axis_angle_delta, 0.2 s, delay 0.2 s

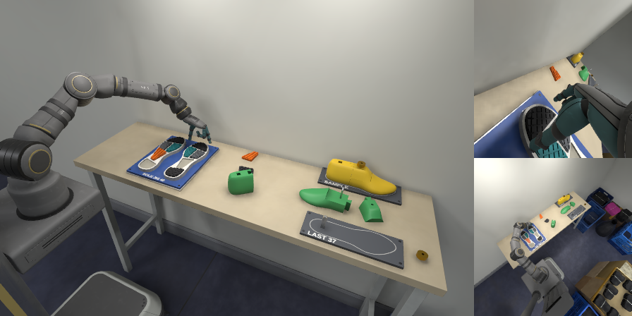R 590 -216 62, -1 -1 -100, 12 -99 1, 55, tips 12 -6 104, 13 85 105, 6 37 61. Base. Camera -256 -778 662, 75 35 -57, 42 -91 1

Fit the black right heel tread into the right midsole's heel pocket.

position: 0.0 0.0 1.0; rotation: -0.21 0.98 -0.03 0.4; gripper: 5.5; thumb: 0.0 -0.1 0.0; index: 0.0 0.0 0.0; middle: 0.0 0.0 0.0
base: 0.0 0.0 0.0
